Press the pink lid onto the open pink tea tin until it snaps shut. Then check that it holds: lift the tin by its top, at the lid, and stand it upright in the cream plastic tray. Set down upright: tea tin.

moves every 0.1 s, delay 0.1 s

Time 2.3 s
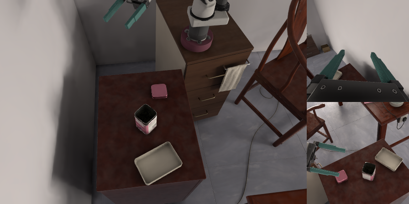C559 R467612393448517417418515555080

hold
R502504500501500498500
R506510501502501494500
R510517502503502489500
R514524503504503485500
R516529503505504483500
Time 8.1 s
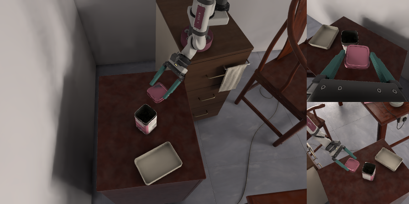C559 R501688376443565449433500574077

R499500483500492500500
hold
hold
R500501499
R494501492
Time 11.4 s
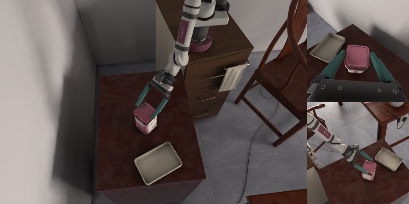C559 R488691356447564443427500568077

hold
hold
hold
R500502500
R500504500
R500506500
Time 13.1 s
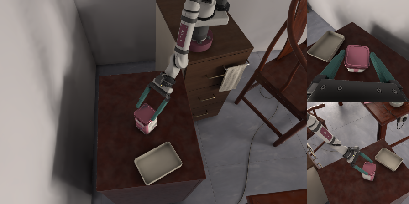C559 R488695357447563443427500568077

R500508500
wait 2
R500503500
R500498500
R500489500
R500480500
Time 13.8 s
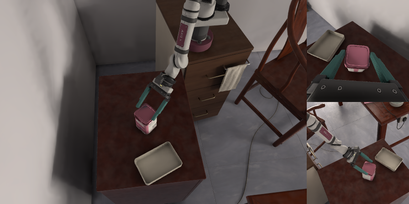C559 R488694357448564444427500568077

R500477500
R500478500
R500485500
hold
hold
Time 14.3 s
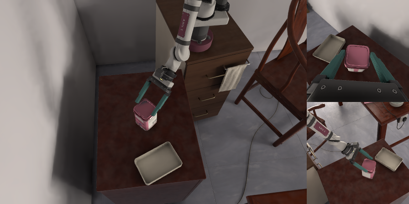C559 R488686357448564444427500568077

hold
R503498489
R507497476500502500500
R512497462500503500500
R515497453499504500500
R517497447499504500500
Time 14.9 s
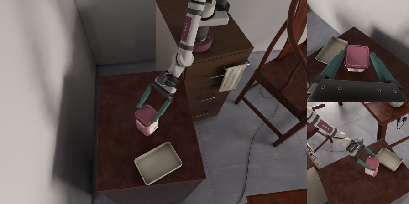C559 R491685346446565447429499571077

R517498446499504500500
R517499446499504500500
R516500448498503500500
R514500457498502500500
R510500468499502501500
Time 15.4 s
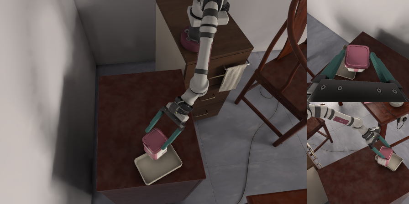C559 R499686319442565451435500576077

R506500482
hold
R499499499499500500500
R499499500
hold
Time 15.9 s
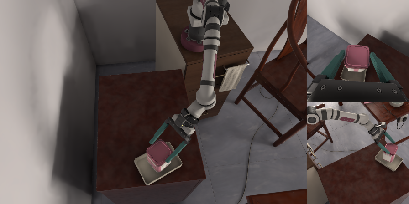C559 R501686312441564451436500577077

hold
R499507500
R498514499
R498517499
R499517500
R500513500
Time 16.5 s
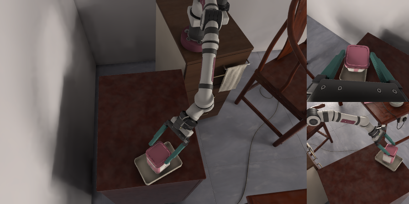C559 R500692312441564451436500577077

R500509500
R500504500
hold
hold
R500502501500500499510
hold
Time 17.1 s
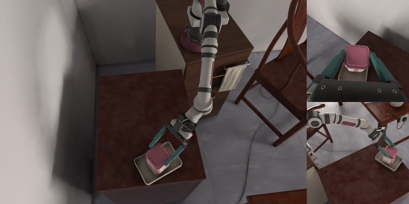C559 R500694312441564451436500577077

R500497501
R500488501
R504476504500500500500
R512468510
R516469513
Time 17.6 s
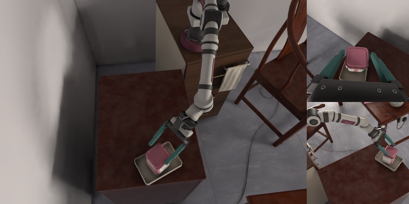C559 R502688313441564451436500577080

R515476513
R510485509
R505493505
hold
hold
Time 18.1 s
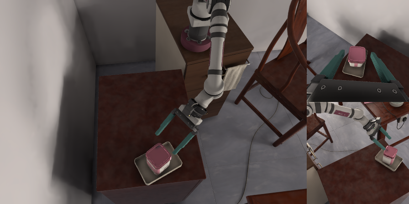C559 R507679318441564451436500577080

hold
hold
hold
hold
hold
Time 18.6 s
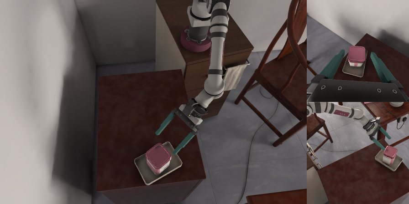C559 R507679318441564451436500577080

hold
hold
hold
hold
hold
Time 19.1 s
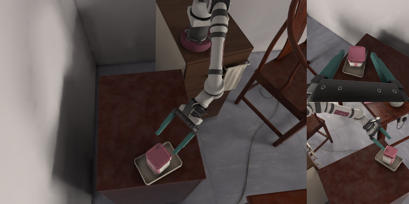C559 R507679318441564451436500577080

done
